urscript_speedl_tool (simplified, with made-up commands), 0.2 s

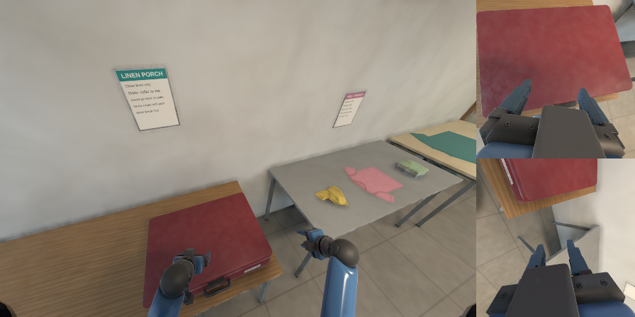R 283 701 332, -18 80 57, -24 -60 76, 45. L -173 712 265, -1 82 57, 100 0 2, 94. Base. Head 0 38. Camera 1016, 0 61 79, 100 0 0

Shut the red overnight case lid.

right: speedl(in_tool([0.000, 0.000, 0.000, 0.00, 0.00, 0.00]), a=5)
right: rq_move(133)
left: speedl(in_tool([0.063, -0.059, -0.004, -0.07, 0.05, 0.10]), a=5)
left: rq_move(0)
set_base([0.000, 0.000, 0.00])
set_head([0.00, 0.00])
